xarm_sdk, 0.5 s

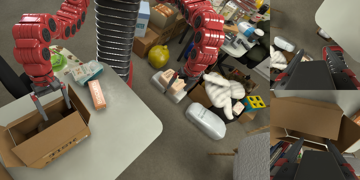R 793 -143 952, 40 17 -90, -69 70 -17, 80. L 606 374 947, 0 0 -100, 0 -100 0, 80. Camera 1006 83 1531, -52 11 -85, -5 99 16
right.set_servo_cartesian([792.6, -143.3, 951.6, -169.1, 23.5, -130.9])
right.set_gripper_position(850)
left.set_servo_cartesian([606.4, 374.5, 947.4, 179.9, 0.3, 0.0])
left.set_gripper_position(850)

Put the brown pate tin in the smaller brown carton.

right.set_servo_cartesian([765.0, -155.3, 1009.4, -169.4, 23.2, -130.8])
left.set_servo_cartesian([605.9, 374.6, 947.7, 179.9, 0.2, 0.0])
